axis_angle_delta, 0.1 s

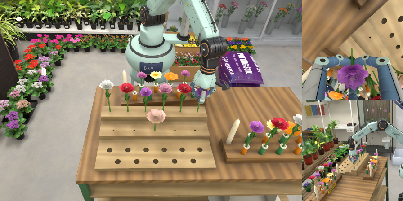R 549 196 159, 0 0 -100, 33 -94 1, 9, tips 0 -13 132, 11 6 132, -11 6 132. Base. Camera 1262 -60 820, -73 4 -69, 3 100 3

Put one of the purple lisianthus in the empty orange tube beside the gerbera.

position: 0.0 0.0 0.0; gripper: 0.4; thumb: 0.0 0.3 0.0; index: -0.3 -0.2 -0.2; middle: 0.2 -0.1 0.0
base: 0.0 0.0 0.0
